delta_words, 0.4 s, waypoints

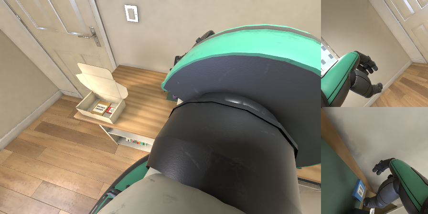R 303 508 700, 71 64 -28, 43 -10 90, 72, tips 15 3 124, 23 90 126, 7 90 126, -10 40 66, -22 39 59. L -561 439 -24, -48 77 42, 58 64 -50, 34, tips 15 -22 124, 21 -71 125, 4 -72 125, -12 -72 122, -27 -74 109. Base. Head -58 52. Camera 1396, 2 80 60, 100 -3 0

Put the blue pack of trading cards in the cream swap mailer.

R right 42 down 43 near 13 tipaway 0 open 1t500500500i500500500m500500500r500500500l500500500 L right 1 open 1t499500500l499500500 B500500500
